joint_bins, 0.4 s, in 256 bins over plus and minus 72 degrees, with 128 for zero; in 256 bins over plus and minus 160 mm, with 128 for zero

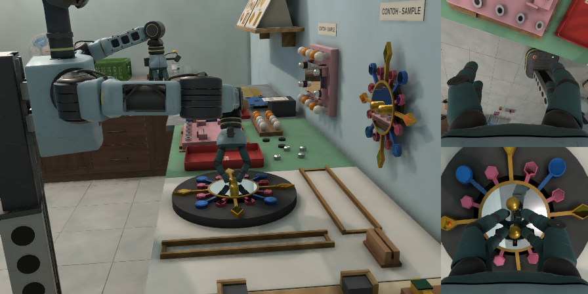R joints 90 33 -101 96 -94 104 84, 445 -196 62, -15 -40 -91, -93 37 0, 19, tips 19 -18 131, 19 18 131, -19 18 131, -19 -18 131. L joints 152 84 -133 113 103 -106 118, 382 395 227, 0 0 -100, 0 -100 0, 112, tips 19 66 131, 19 -66 131, -19 -66 131, -19 66 131. Torso joints 713. Base. Camera 53 -1240 488, 31 90 -29, 94 -34 -4

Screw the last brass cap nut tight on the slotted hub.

128 128 128 128 128 128 128 0 128 144 120 128 104 116 128 108 117 128 149 117 128 128 128 128 128 128 128 255 128 128 128 128 128 128 128 128 128 128 128 128 128 128 128 128
